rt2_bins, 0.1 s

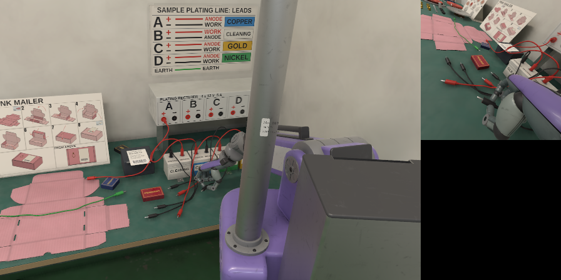R 480 254 47, -25 7 -96, 55 83 -8, 0, tips 17 37 104, 19 58 104, 7 31 73, -8 28 67, -17 30 58. Base. Camera -589 265 819, 88 -1 -47, 2 -100 5

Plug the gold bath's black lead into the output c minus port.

0 132 122 136 121 137 107 253 129 130 126 128 126 127 128 128 128 128 128 127 128 128 128 128 128 128
